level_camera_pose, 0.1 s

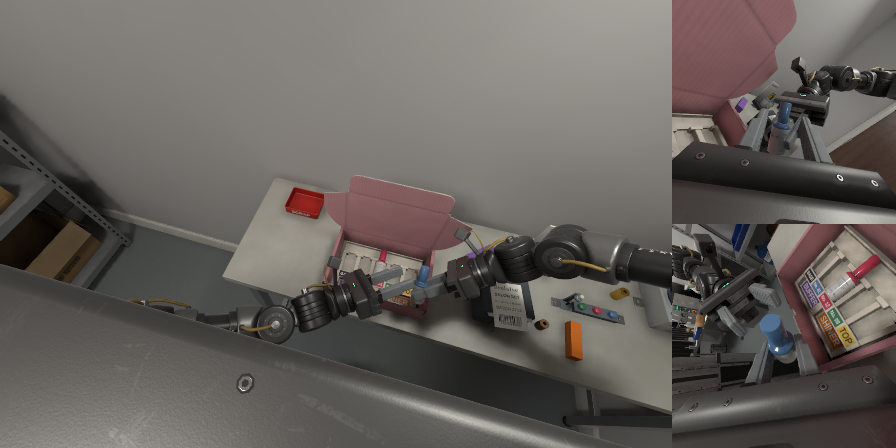R 188 651 236, -81 57 -10, 35 62 70, 29. L 145 617 252, 94 -6 32, 23 -58 -78, 44. Base. Head 15 58. Camera 794, 0 84 54, 100 0 0
R547663309419557490535562570029 L536654313594494532523442422044 B500500500 E500500

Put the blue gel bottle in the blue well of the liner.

R547663309419557489534562570000
